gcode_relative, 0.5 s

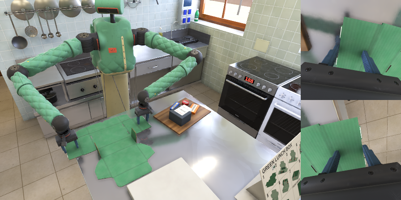R 786 -480 13, -1 6 -100, 16 -99 -6, 61. L 703 16 14, 1 -5 -100, 16 -99 5, 61. Base. Camera 1715 -340 938, -76 31 -57, 37 93 1

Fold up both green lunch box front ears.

T1 G91 G1 X-2.2 Y10.8 Z31.0 A0.0 B0.0 C0.0 S60.2
T2 G91 G1 X1.3 Y-11.0 Z30.9 A0.0 B0.0 C0.0 S59.5
